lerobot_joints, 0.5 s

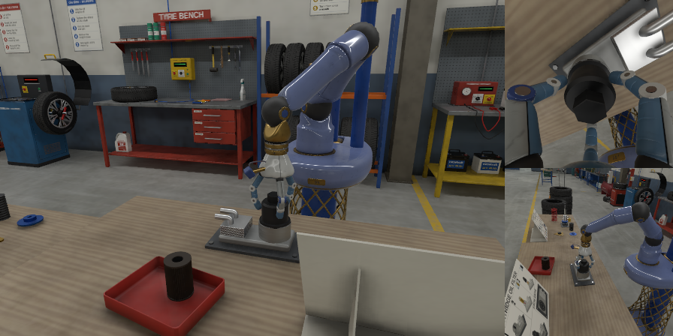R joints -39 49 -58 107 52 55 108, 506 -28 118, 0 0 -100, -88 -48 0, 73, tips 0 -45 146, 42 17 146, -33 27 146. Torso joints 592. Camera 1265 181 475, -90 -32 -30, -34 94 -1
{"j1.pos": -39.0, "j2.pos": 49.3, "j3.pos": -58.2, "j4.pos": 107.4, "j5.pos": 51.7, "j6.pos": 55.0, "j7.pos": 107.8, "grip.pos": 51, "thumb_x.pos": 0.0, "thumb_y.pos": -44.7, "thumb_z.pos": 145.7, "index_x.pos": 42.0, "index_y.pos": 17.3, "index_z.pos": 146.0, "middle_x.pos": -33.5, "middle_y.pos": 26.5, "middle_z.pos": 145.9, "t1.pos": 592.1}

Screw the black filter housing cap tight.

{"j1.pos": -52.8, "j2.pos": 29.8, "j3.pos": -68.7, "j4.pos": 118.5, "j5.pos": 45.5, "j6.pos": 41.7, "j7.pos": 97.2, "grip.pos": 91, "thumb_x.pos": 0.0, "thumb_y.pos": -73.6, "thumb_z.pos": 146.2, "index_x.pos": 63.6, "index_y.pos": 36.1, "index_z.pos": 146.6, "middle_x.pos": -63.2, "middle_y.pos": 36.9, "middle_z.pos": 146.5, "t1.pos": 592.1}
